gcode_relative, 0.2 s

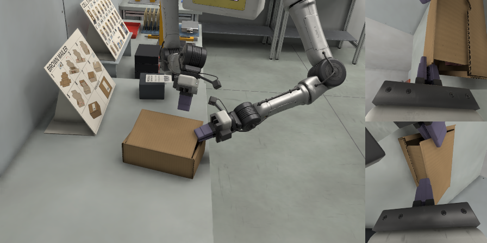R 456 18 162, 49 4 -87, 87 7 49, 0. L 520 101 113, 65 -72 -25, -37 -1 -93, 4. Base. Camera 1438 373 762, -80 -29 -53, -37 93 5

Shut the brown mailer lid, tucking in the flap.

T1 G91 G1 X14.0 Y-7.6 Z12.2 A-0.1 B6.5 C0.0 S0.1
T2 G91 G1 X0.0 Y0.0 Z0.0 A0.0 B0.0 C0.0 S0.4
